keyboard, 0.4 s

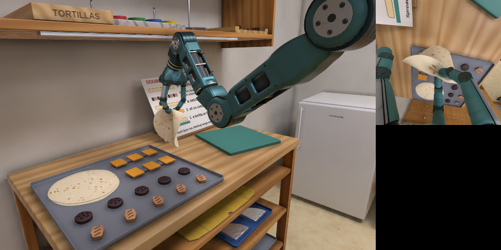R -68 201 878, -12 99 -5, 42 1 -91, 65, tips 0 -103 144, 8 5 151, -9 5 152. Base. Camera 384, -1 28 96, 100 3 0

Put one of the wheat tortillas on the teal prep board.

> d62 f4 w69 k1 e7 j2 x15
